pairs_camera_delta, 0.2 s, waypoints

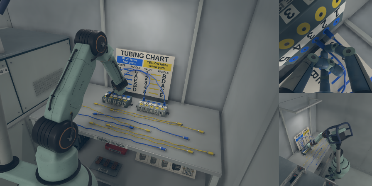R -145 -22 1298, -13 13 98, -15 -98 11, 13, tips 0 28 100, 10 1 143, -6 0 142. Base. Camera 712, 4 -87 -49

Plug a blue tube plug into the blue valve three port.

position x=+2 y=+4 z=-5 rotation rx=+1.9 ry=-0.2 rz=+0.5 grip=-1 thumb thumb_x=+0 thumb_y=+0 thumb_z=+0 index index_x=-13 index_y=-1 index_z=-7 middle middle_x=+15 middle_y=-3 middle_z=-10 | base forward=+0 left=+0 turn_left=+0.0
